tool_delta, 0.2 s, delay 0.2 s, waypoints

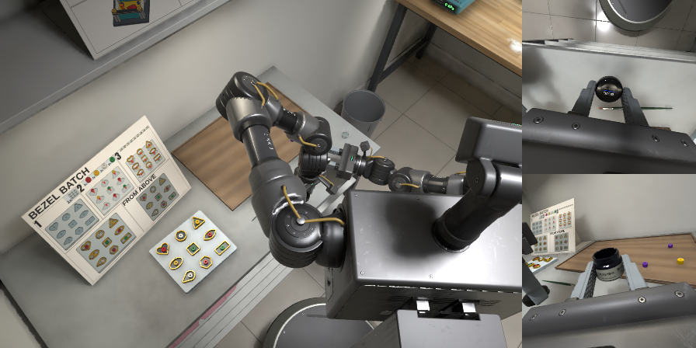R 241 1179 795, -96 0 30, 30 0 96, 42. L 186 1205 656, 0 100 0, -80 0 -60, 42. Base. Camera 1267, 4 86 52, 100 -4 0

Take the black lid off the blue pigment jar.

R501500500500499500491 L505509548500500517514 B500500500
